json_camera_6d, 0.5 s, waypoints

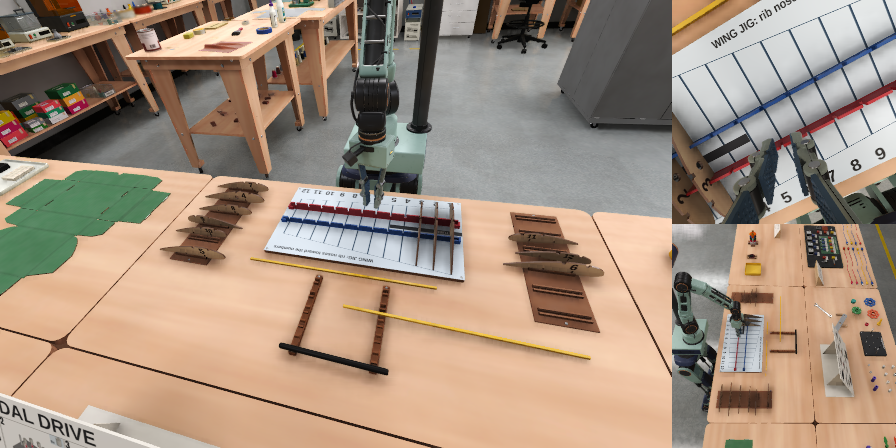R 99 -69 845, 8 73 68, -88 -26 39, 19. Base. Camera 611, -7 -73 -68
{"arm": {"position": [0.099, -0.069, 0.845], "rotation": [-0.463, 0.627, -0.627, -0.883, -0.264, 0.388], "gripper": 0.019}, "base": [0.000, 0.000, 0.000]}

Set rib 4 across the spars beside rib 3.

{"arm": {"position": [-0.080, -0.084, 0.879], "rotation": [-0.858, 0.391, -0.333, -0.509, -0.556, 0.658], "gripper": 0.019}, "base": [0.000, 0.000, 0.000]}
